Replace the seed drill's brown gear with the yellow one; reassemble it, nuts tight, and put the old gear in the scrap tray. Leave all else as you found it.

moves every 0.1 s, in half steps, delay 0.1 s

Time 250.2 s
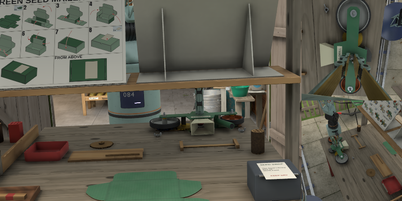C512 R548606706499600500518500598015e528411742

R500500500500554500500
R500500498500528502500
R500500498500514500500
hold
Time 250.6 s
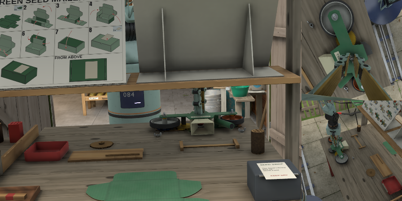C512 R548606706500600500552500585015e528411741

hold
R500500500500508500517
hold
hold
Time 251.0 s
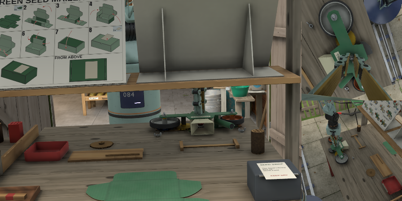C512 R548606706500600500553500585015e528411741

hold
hold
hold
R500494500
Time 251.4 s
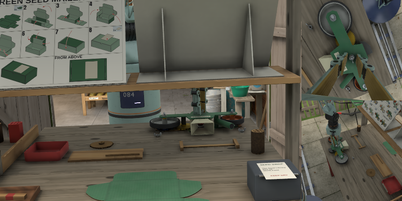C512 R548606706500600500556500583032e528411741

R500478500
R504468498500498500500
R513472493500496500500
R528482482500490500500
